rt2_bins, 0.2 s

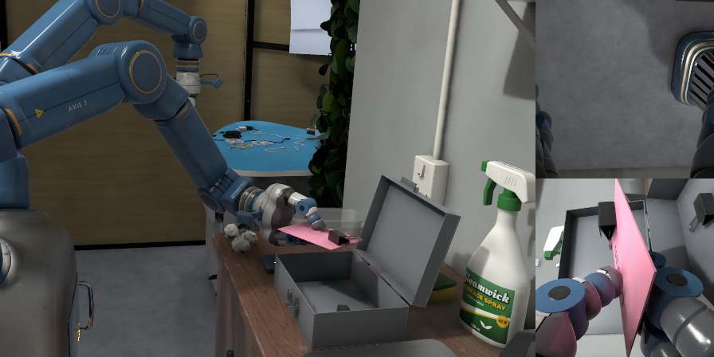R 571 -13 117, 60 -79 -11, -9 7 -99, 0, tips 0 -12 116, 15 9 120, -15 9 120. L 420 590 214, 0 0 -100, 0 -100 0, 115, tips 0 72 116, 15 -71 117, -15 -71 117. Camera 261 -894 449, 24 94 -26, 97 -24 5

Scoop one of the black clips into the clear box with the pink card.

0 125 154 128 128 128 157 255 128 129 127 128 128 128 128 128 128 128 128 128 128 128 128 0 128 128 128 128 128 128 128 128 128
